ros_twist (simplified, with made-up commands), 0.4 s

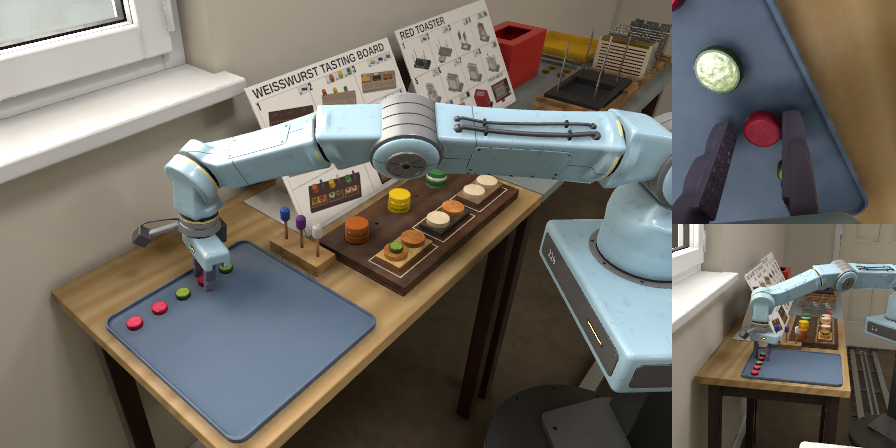R 797 -53 20, 11 6 -99, 52 -85 0, 35. Camera 586 703 647, -3 -82 -57, -100 3 0

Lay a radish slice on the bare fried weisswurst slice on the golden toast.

twist: {linear: {x: 0.000, y: 0.000, z: 0.000}, angular: {x: 0.00, y: 0.00, z: 0.00}}
gripper: {position: 0.028}
